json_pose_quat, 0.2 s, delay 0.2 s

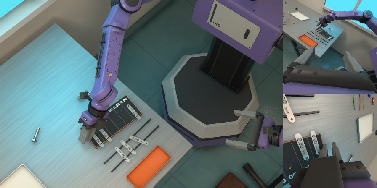R 761 -198 31, 59 3 -80, 79 -19 58, 19. L 486 218 225, 23 -88 -42, -94 -31 13, 94. Camera 1159 240 1654, -37 -21 -90, -59 81 5
{"right": {"position": [0.761, -0.198, 0.031], "rotation": [0.186, 0.730, 0.607, 0.252], "gripper": 0.019}, "left": {"position": [0.486, 0.218, 0.225], "rotation": [0.359, 0.703, -0.466, 0.400], "gripper": 0.094}}

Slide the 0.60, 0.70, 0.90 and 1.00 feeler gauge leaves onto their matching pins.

{"right": {"position": [0.758, -0.197, 0.029], "rotation": [0.184, 0.731, 0.608, 0.250]}, "left": {"position": [0.487, 0.218, 0.225]}}
